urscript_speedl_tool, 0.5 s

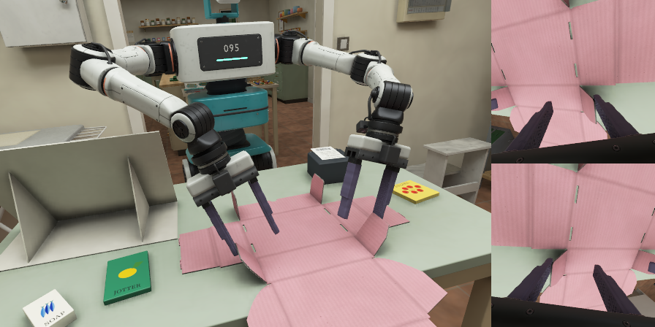R -9 361 489, 37 92 -10, 91 -34 23, 80. L 228 361 549, -28 92 -26, 91 34 23, 80. Base. Camera 1230, -3 38 93, 100 7 0

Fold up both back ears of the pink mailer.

speedl(in_tool([0.010, 0.075, 0.052, 0.00, 0.02, 0.01]), a=5) # right
rq_move(186) # right
speedl(in_tool([0.011, -0.075, 0.054, -0.01, 0.02, -0.01]), a=5) # left
rq_move(186) # left
set_base([0.000, 0.000, 0.000])
